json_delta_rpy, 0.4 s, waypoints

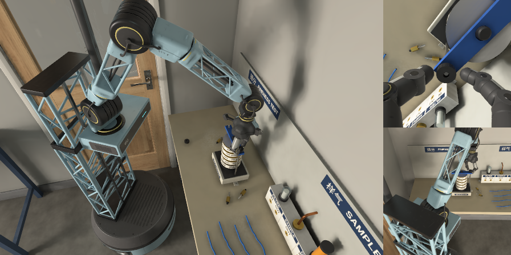R 691 52 267, 0 0 -100, 39 92 0, 39, tips 0 -32 176, 30 125 157, 0 30 178, -30 125 156. Base. Camera 689 -664 1093, -21 67 -71, 96 28 -2

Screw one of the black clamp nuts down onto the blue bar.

{"arm": {"position": {"x": -1.1, "y": 0.7, "z": 0.3}, "rotation": {"roll": 0.4, "pitch": 0.1, "yaw": 44.1}, "thumb": {"thumb_x": 0.0, "thumb_y": -0.5, "thumb_z": -0.1}, "index": {"index_x": 0.0, "index_y": -0.1, "index_z": 0.1}, "middle": {"middle_x": 0.0, "middle_y": -0.3, "middle_z": 0.1}, "ring": {"ring_x": 0.0, "ring_y": 0.1, "ring_z": -0.2}}, "base": {"forward": 0.1, "left": 0.0, "turn_left": 0.0}}
